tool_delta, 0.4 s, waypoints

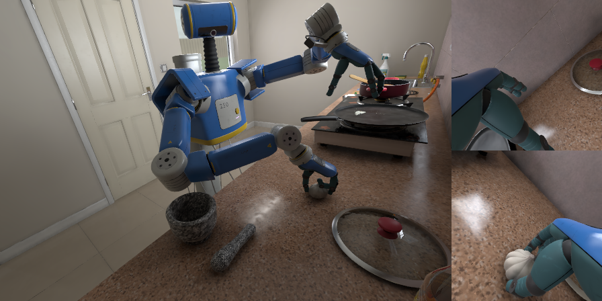R 251 407 530, 4 99 13, 94 0 -34, 34, tips 15 11 125, 15 77 125, 6 44 73. L 356 134 612, 0 100 0, -77 0 64, 96, tips 15 12 123, 21 -106 124, 4 -106 125. Camera 429, -5 41 91, 99 11 0

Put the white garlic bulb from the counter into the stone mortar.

R502500489500500500484t501517498i502484497m500500496 L500500500500500500500
